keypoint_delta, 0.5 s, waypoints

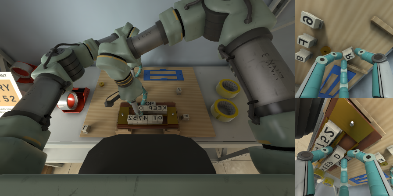R -33 433 271, 26 97 -2, -15 6 99, 34, tips 0 -40 145, 15 10 146, -14 9 146. L -76 491 510, 0 100 -1, -86 0 52, 29, tips 0 40 148, 12 -6 147, -12 -7 147. Base. Head 0 54. Camera 1423, 0 81 58, 100 0 0

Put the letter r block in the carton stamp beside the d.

R500500498498502515502500488t500507501i492495501m503498500 L500500499496499503503499499t500501500i500500500m500500500 B500500500
